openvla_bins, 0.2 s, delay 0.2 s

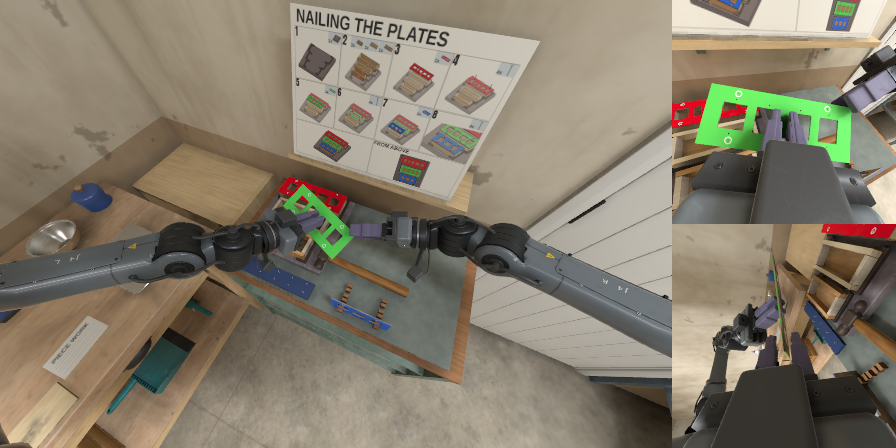R 48 18 539, -94 -3 34, 32 24 91, 22. L -50 -13 571, 70 -28 66, 64 65 -41, 11. Base. Head 8 58. Camera 729, 0 -53 -85

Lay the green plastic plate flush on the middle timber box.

138 129 127 149 137 117 136 122 126 139 121 120 124 1 128 128 128 128 128
